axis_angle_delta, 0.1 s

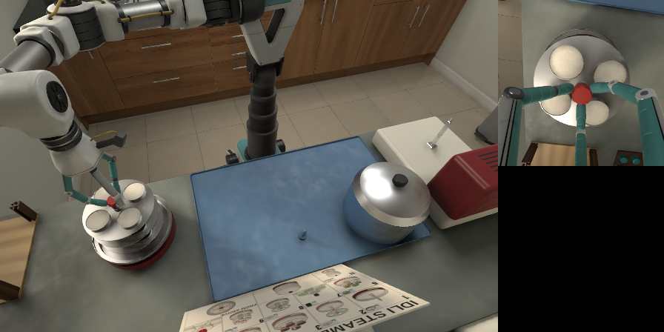R 500 -610 193, 0 0 -100, 88 -47 0, 27, tips 0 -19 199, 17 11 199, -18 10 199. Base. Camera 922 -424 734, -58 21 -79, 36 93 -1

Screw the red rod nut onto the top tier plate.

position: 0.0 0.0 -0.5; rotation: 0.23 0.12 0.97 0.2; gripper: 1.2; thumb: 0.0 0.5 -0.1; index: -0.9 -0.6 -0.3; middle: 0.8 -0.5 -0.3
base: 0.0 0.0 0.0
